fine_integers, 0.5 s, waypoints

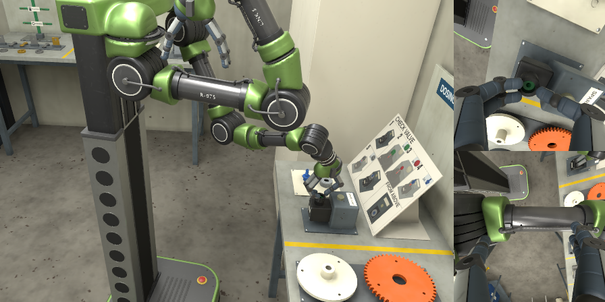R 237 -245 1489, 0 0 -100, 100 0 0, 126, tips 0 -75 146, 12 74 147, -12 74 147. L 603 -4 963, -4 -2 -100, 91 41 -4, 19, tips 0 18 129, 12 -18 131, -12 -18 131. Base. Camera 481 -1117 1802, -15 83 -53, 98 20 3
23731,-24490,148945,-22198,-22199,11,12610,0,-7454,14572,1151,7361,14675,-1152,7361,14675,60339,-373,96280,-16922,-26184,558,1884,0,1825,12898,1152,-1758,13059,-1152,-1780,13069,0,0,0

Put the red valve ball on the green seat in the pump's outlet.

23739,-24437,148949,-22205,-22200,17,12610,0,-7483,14560,1151,7361,14675,-1152,7361,14675,60364,-144,97000,-16931,-26194,514,2264,0,1976,12899,1152,-1921,13057,-1152,-1945,13067,-19,-9,1
